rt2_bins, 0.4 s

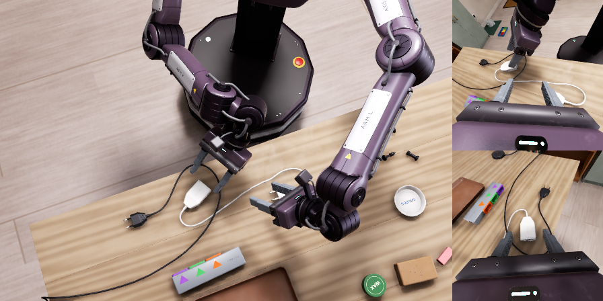R 613 -5 68, 64 -30 -71, -43 -90 0, 64. L 626 140 120, -23 -67 -70, -73 60 -33, 60. Camera 881 65 1236, -28 -3 -96, -25 97 4

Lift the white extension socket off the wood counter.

0 135 125 110 128 128 128 107 128 128 128 128 128 128 116
